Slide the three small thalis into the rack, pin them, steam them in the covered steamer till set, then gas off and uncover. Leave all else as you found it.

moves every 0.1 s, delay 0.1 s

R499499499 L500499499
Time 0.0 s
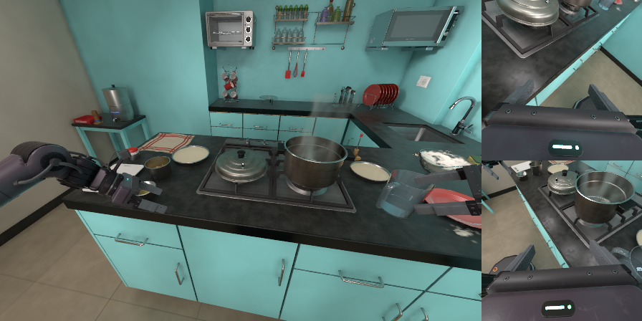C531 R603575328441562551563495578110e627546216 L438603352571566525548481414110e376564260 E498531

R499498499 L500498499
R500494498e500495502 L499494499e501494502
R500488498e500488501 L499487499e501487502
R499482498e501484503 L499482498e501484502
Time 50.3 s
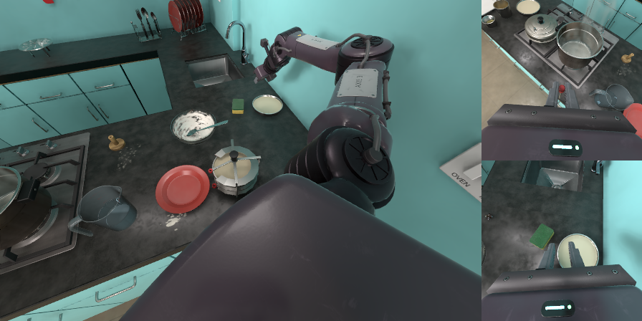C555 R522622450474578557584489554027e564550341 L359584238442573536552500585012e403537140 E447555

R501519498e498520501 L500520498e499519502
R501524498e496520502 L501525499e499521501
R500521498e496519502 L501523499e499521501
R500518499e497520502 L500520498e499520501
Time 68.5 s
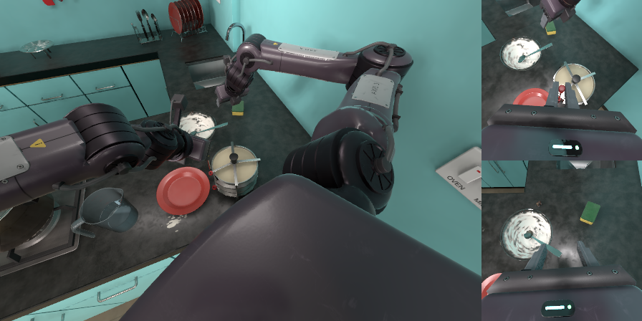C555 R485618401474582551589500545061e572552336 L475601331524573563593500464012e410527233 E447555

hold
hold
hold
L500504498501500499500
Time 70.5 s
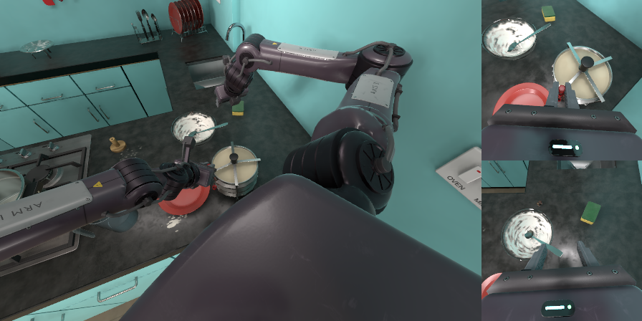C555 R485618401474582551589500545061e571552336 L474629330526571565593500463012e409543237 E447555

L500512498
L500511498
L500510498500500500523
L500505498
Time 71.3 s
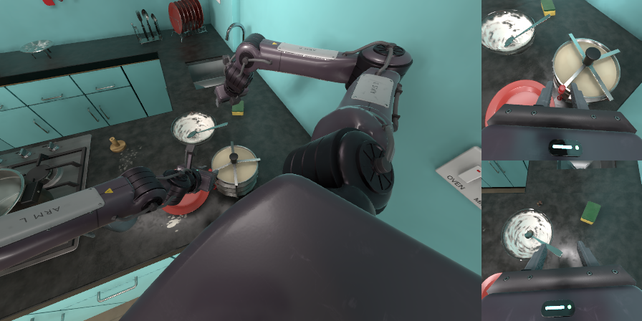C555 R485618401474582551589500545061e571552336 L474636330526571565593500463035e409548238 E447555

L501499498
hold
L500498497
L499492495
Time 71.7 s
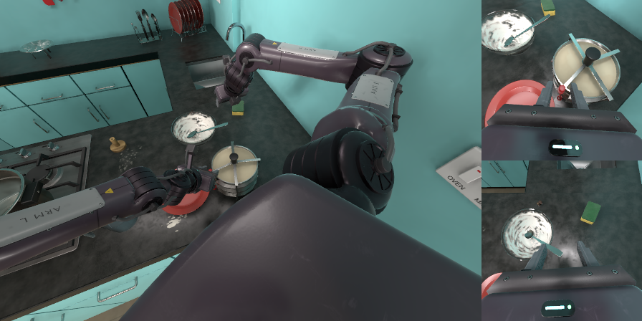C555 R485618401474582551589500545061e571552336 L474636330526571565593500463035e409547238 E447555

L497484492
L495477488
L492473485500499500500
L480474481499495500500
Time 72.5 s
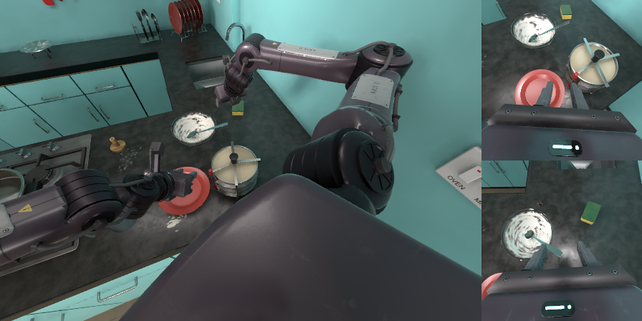C555 R485618401474582551589500545061e572552336 L454618315514573567598499481035e398533219 E447555

L454488474497486500500e488489468
L454489475497486500500e490490468
L454490475498487499505e492492467
L452491476498487500500
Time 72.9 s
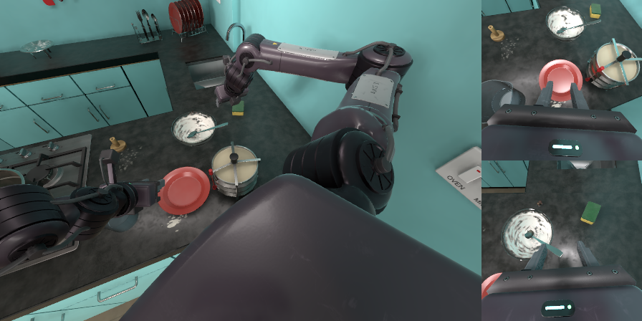C555 R485618401474582551589500545061e572552336 L436614306502576565600498499035e394530208 E447555

L451492477497487500509
L451494477497488500500
L451496478498489500514
L451497479498490500500e499499473
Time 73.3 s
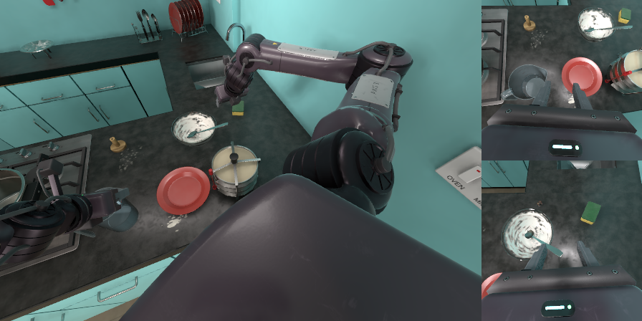C555 R485618401474582551589500545061e572552337 L414611296490578562598498518049e391528192 E447555

L450497479498490500506e500499476
L450497480498489500500e500501479
L450498479498489500505e501501482
L451498479498490500500
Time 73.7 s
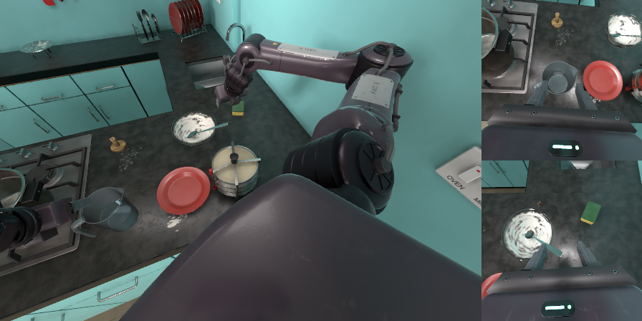C555 R485618401474582551589500545061e572552337 L392610288481580557594498534060e391528180 E447555

L452497480498490500504
L457497482498491500500
L464498484499493500500
L474499488499494501500
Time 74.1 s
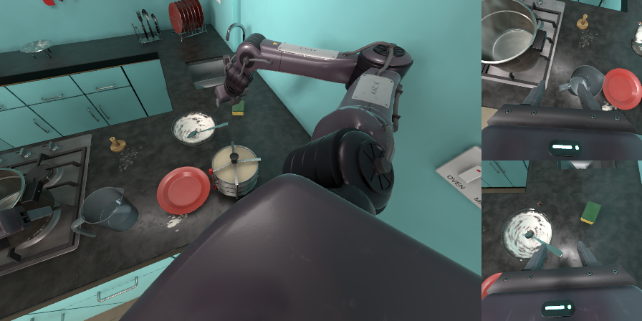C555 R485618401474582551589500545061e572552337 L372609280474582552588499547064e391529173 E447555

L483499491499496501500
L492499495
L498499498500499500500
hold
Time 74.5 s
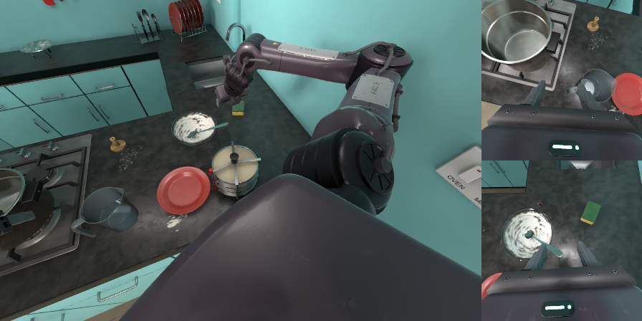C555 R485618402474582551589500545061e572552337 L365609278471582549586500551064e391529171 E447555

hold
hold
B501505496
B503513489
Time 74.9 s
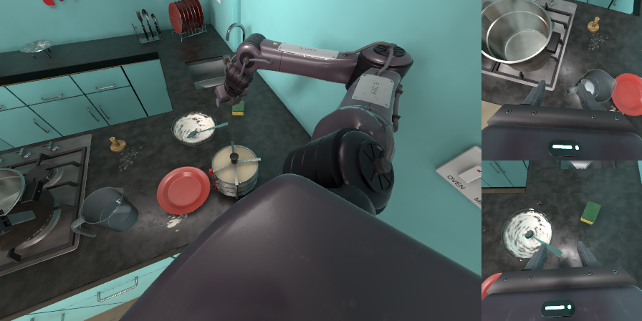C555 R485618401474582551589500545061e572552336 L365609278471582549586500551064e391529171 E447555

B505523481
B507532474
B510540467
B512547461
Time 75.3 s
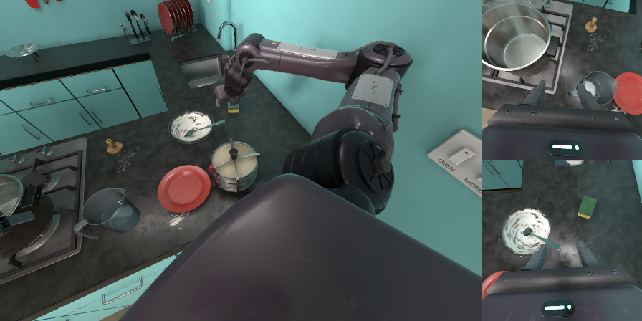C555 R484618401474582551589500545061e571552336 L364609277471582549586500551064e390530171 E447555

B513552456
B515557452
B516561448
B517563446
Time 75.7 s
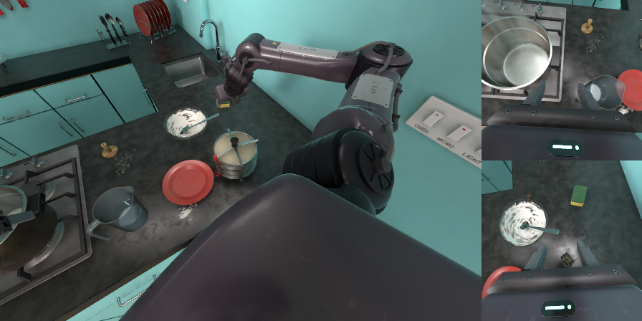C555 R485618401474582551589500545061e571552340 L365609278471582549586500551064e394529171 E447555

R500499498 B517563446
B517563447
B516562448
B515559450
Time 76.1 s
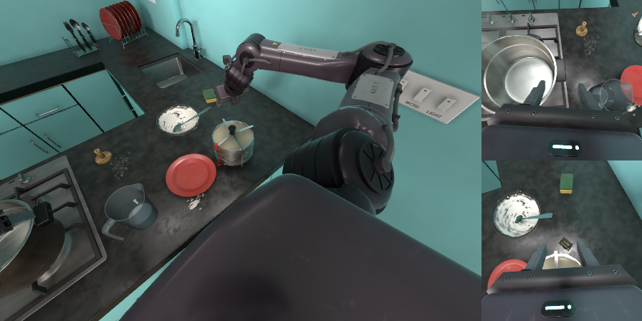C555 R485618402474582551589500545061e572552341 L365609278471582549586500551064e395529172 E447555

B514554453
B513549458
B511543464
B508535470
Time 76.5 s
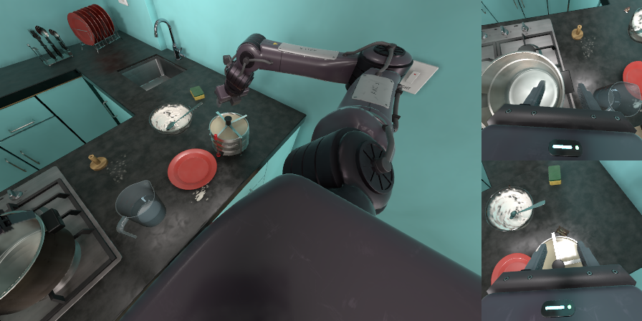C555 R486618402474582551589500545061e573552337 L365609278471582549586500551064e392529172 E447555

B506527477
B504518485
B502509493
hold
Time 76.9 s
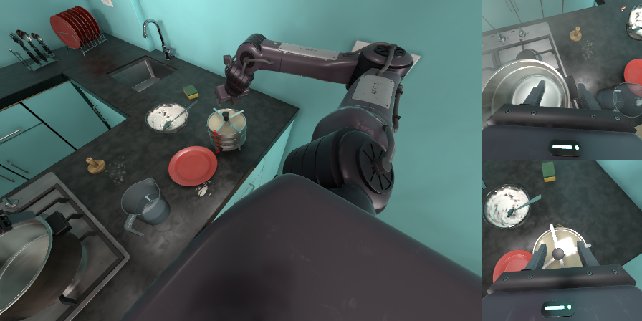C555 R486618402474582551589500545061e573552338 L366609278471582549586500551064e393529173 E447555

hold
hold
hold
hold
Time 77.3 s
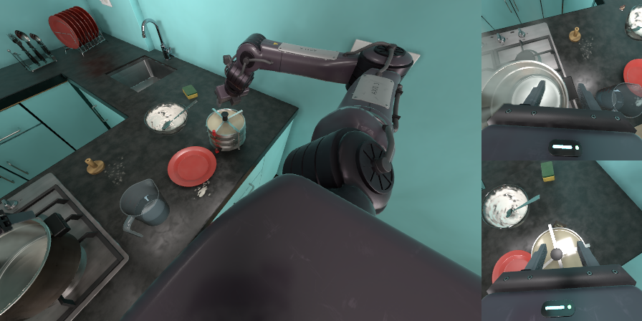C555 R485618401474582551589500545061e572552336 L365609278471582549586500551064e391529171 E447555

R499499497
R498503497
R498509496
R496516495500499500500
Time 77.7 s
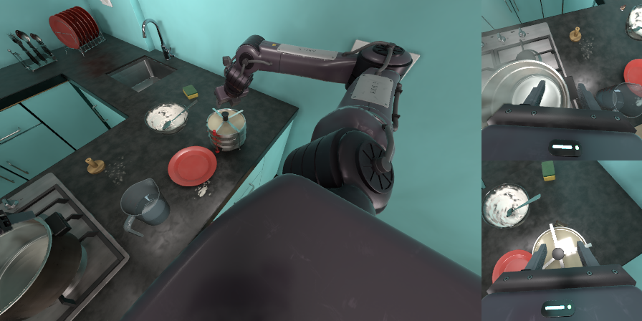C555 R485620401474582551589500545061e572552337 L365609278471582549586500551064e391529172 E447555

R494520494
R495521495501499500500
R497520496
R499516497
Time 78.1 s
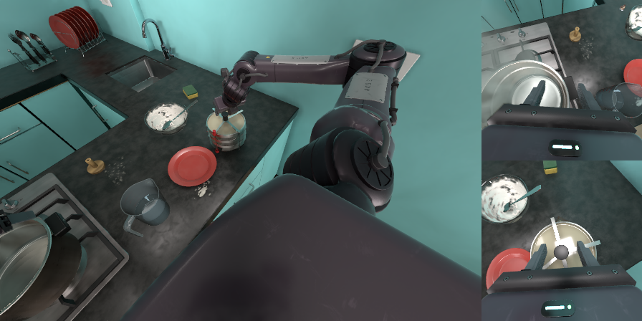C555 R482630399474582551588499547061e569551339 L365609278471582549586500551064e391529172 E447555

R501511498
R501505499
hold
hold
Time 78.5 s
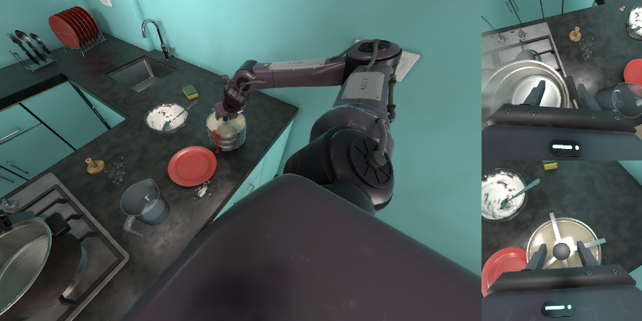C555 R482633399474582551588500547061e568551339 L365609278471582549586500551064e391529172 E447555

R500498498500500500460
R501498498500500500460
R501498498500500501460
hold
R500499499500500500460
R500499499500500500467
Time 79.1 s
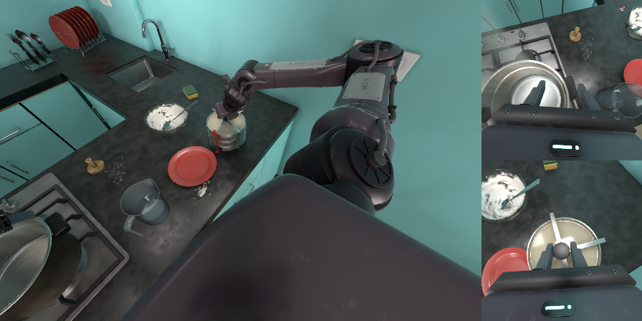C555 R482633399473582551588500547031e569551339 L365609278471582549586500551064e391529172 E447555

hold
hold
R500498499
R500493499
R500486499
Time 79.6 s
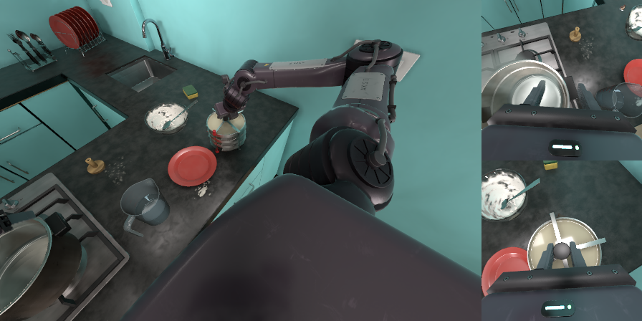C555 R483633399473582550588500547031e569551339 L365609278471582549586500551064e391529172 E447555

R500474499501500500500
R498463498
R499451495
R499447495
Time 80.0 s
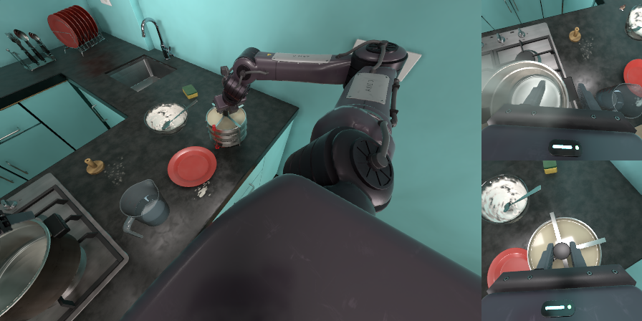C555 R483621398474583550588500547031e571551336 L365609277471582549586500551064e392529170 E447555

R499447498
R498449499
R497448498
R495448495502499501500
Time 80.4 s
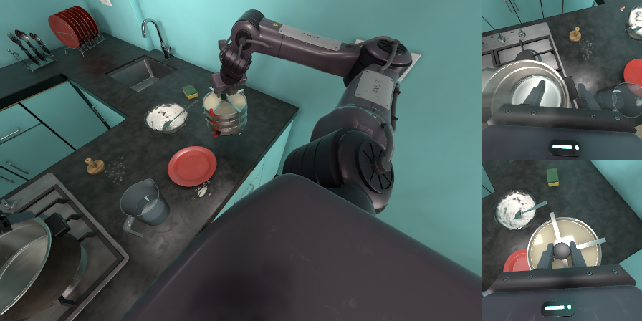C555 R483601398474583550588500547031e570549337 L365609277471582549586500551064e391529171 E447555

R487451487502497501500
R478456480501495501500
R468467472501493501500
R462478467502491501500
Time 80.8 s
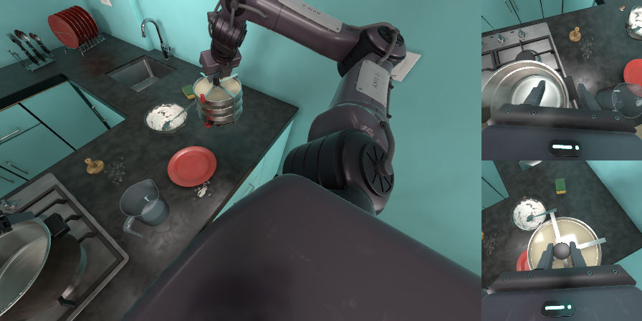C555 R474586392470583548585500552031e564543340 L365609277471582549586500551064e391529170 E447555

R460486464501490501500
R461488465501491500500
R461489464501491500500
R461489464501490501500
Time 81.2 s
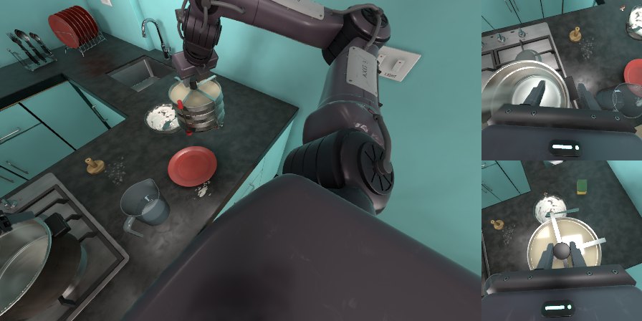C555 R458583379465582544578500563031e557539343 L365609277471582549586500551064e392529171 E447555

R462490463501490501500e470483504
R462489464501491500500e467481503
R462488464501491500500e464483502
R461489464501491500500e464484500
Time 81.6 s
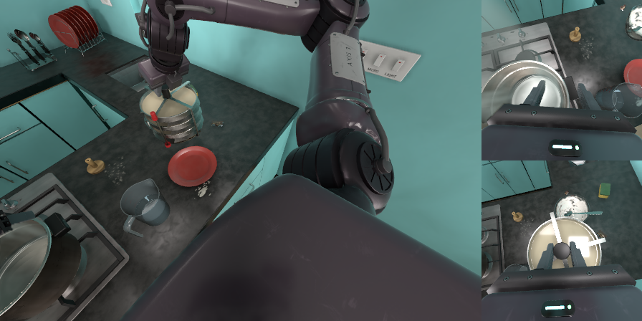C555 R438580362458582538567500575031e540531346 L366609277471582549586500551064e392529171 E447555

R462491464501490501500e464487498
R463490465501491501500e464487496
R466490467501492500500e464489495
R469490469501492500500e466491494
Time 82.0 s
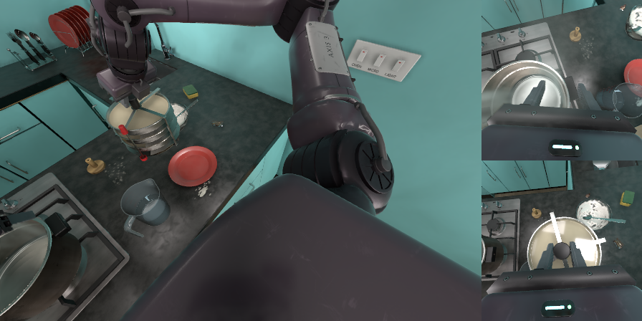C555 R421578348453582532556500583031e525525344 L366609277471582549586500551064e392529171 E447555

R474491473501493501500e473493494
R480491479501495501500e478495494
R487492485500496501500e483495494
R493494489500497500500
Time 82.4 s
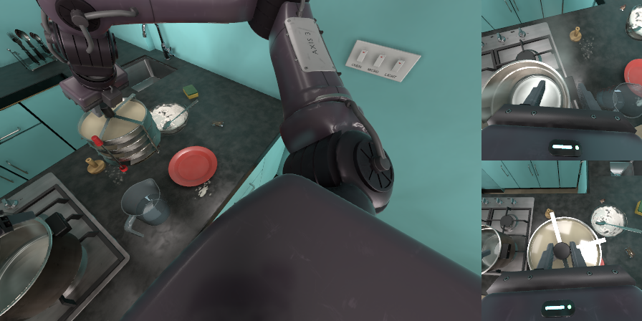C555 R411577340450582528549500587031e517523343 L366610277471582549586500551064e393529171 E447555

R498494495
hold
R503495499501500501500
R503495498
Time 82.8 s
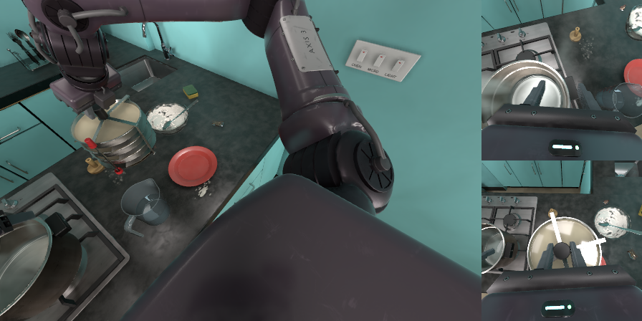C555 R409577338450582527547500588031e515522342 L366609277471582549586500551064e392529171 E447555

hold
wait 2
R503494498
R504494499
hold
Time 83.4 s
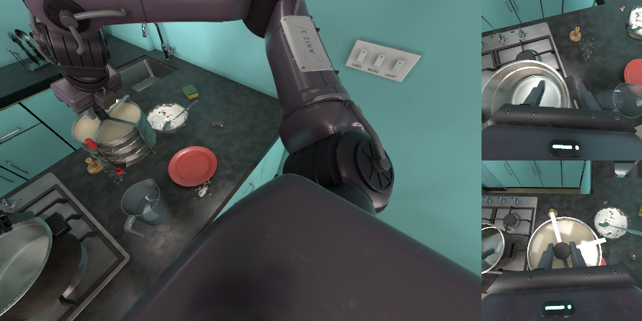C555 R410577338450582527547500588031e515522342 L366609277471582549586500551064e392529171 E447555

hold
hold
E502499
E517495
E545487
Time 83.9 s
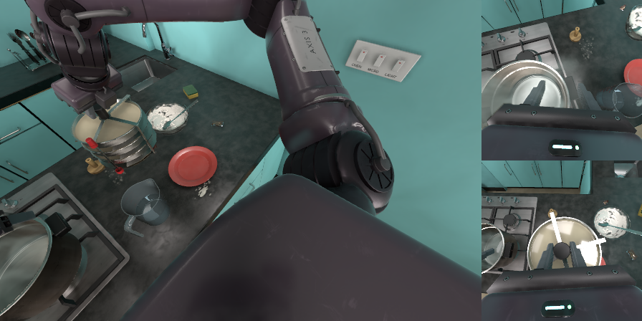C555 R410577338450582527547500588031e515522342 L366609278471582549586500551064e392529171 E447555

E579477
E609468
E627463
E631462
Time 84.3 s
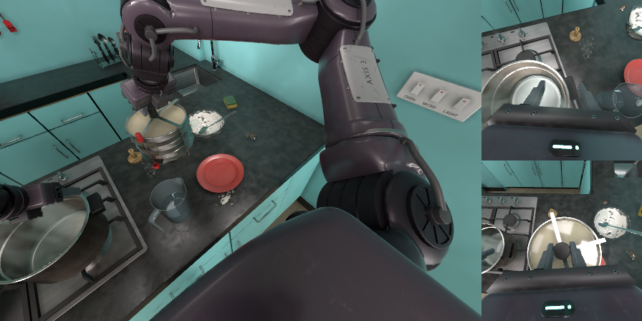C550 R445579358459582540570500571031e547524331 L385611312486582556597500525064e381531202 E463550

E620465
E595472
E561482
hold
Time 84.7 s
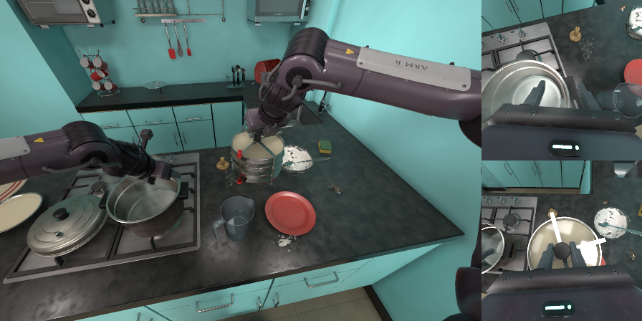C540 R524583365487582556598500522031e596528287 L450615358518582554595500468064e387535269 E496540

hold
hold
hold
hold
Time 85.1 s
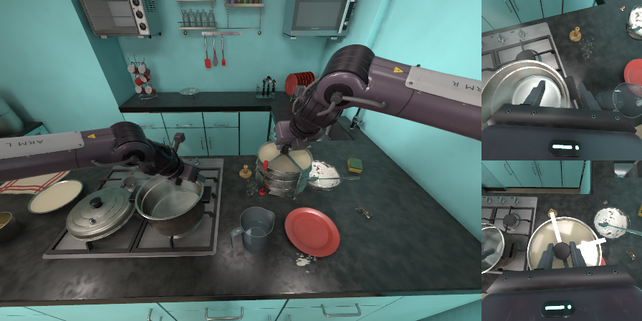C539 R534583362491582556599500515031e600529280 L459616361522582553592500462064e390536276 E500539

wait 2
B500503500
B500509500
B500518500
B500526500
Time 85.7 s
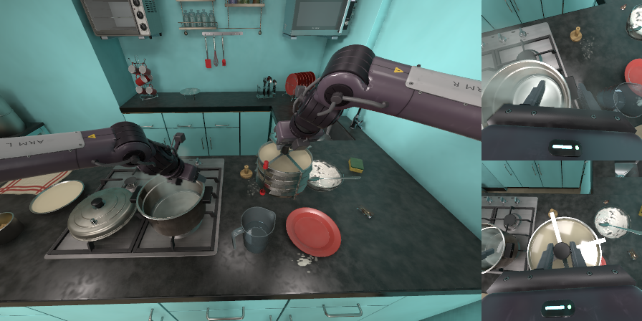C539 R534583362491582556599500515031e599529280 L459616361522582553592500462064e389536276 E500539

B500534501
B500540501
B501546501
B501550501
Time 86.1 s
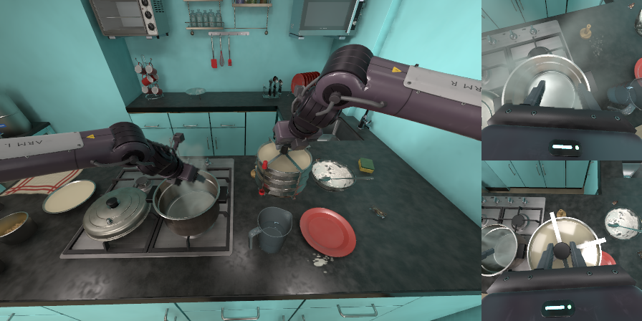C539 R533583363491582556599500515031e602528280 L459616361522582553593500462064e392536276 E500539

B500554501
B500557501
B501560501
B501561501
